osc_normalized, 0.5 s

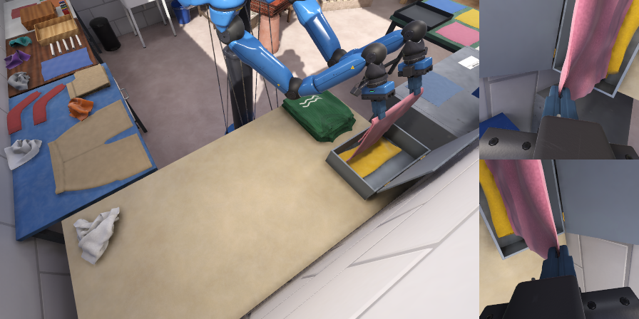R 702 -28 1148, 58 -10 -81, 80 -15 59, 4. L 738 184 1148, 58 -11 -81, -80 14 -59, 4. Base. Camera 773 -783 1792, -41 32 -85, 69 72 -6

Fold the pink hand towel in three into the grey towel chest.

[-0.066, -0.001, -0.037, 0.000, 0.000, 0.000, 1.00, -0.058, -0.002, -0.043, 0.000, 0.000, 0.000, 1.00, 0.000, 0.000, 0.000]
